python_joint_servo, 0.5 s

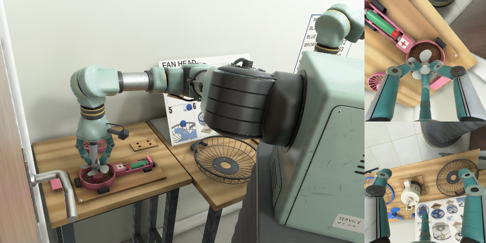R joints 101 13 -91 98 -114 109 140, 453 9 251, 0 0 -100, 0 100 0, 142, tips 0 -82 147, 71 41 147, -71 41 147. L joints 72 13 99 114 70 113 39, 223 563 70, -2 -1 -100, -91 -41 2, 21, tips 0 18 146, 16 -9 146, -16 -9 147. Torso joints 391. Base. Camera -375 237 608, 85 13 -50, 21 -97 10
right.servo_j([1.763, 0.220, -1.587, 1.713, -1.998, 1.909, 2.451])
right.gripper.move(0.142)
right.move_thumb(0.000, -0.082, 0.147)
right.move_index(0.071, 0.041, 0.147)
right.move_middle(-0.071, 0.041, 0.147)
left.servo_j([1.261, 0.225, 1.730, 1.990, 1.219, 1.969, 0.681])
left.gripper.move(0.021)
left.move_thumb(0.000, 0.018, 0.146)
left.move_index(0.016, -0.009, 0.146)
left.move_middle(-0.016, -0.009, 0.147)
torso.move(0.391)
base.move(0.000, 0.000, 0.000)

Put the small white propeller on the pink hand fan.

left.servo_j([1.249, 0.218, 1.748, 1.990, 1.220, 1.971, 0.682])
left.gripper.move(0.005)
left.move_thumb(0.000, 0.016, 0.146)
left.move_index(0.013, -0.008, 0.145)
left.move_middle(-0.013, -0.007, 0.146)
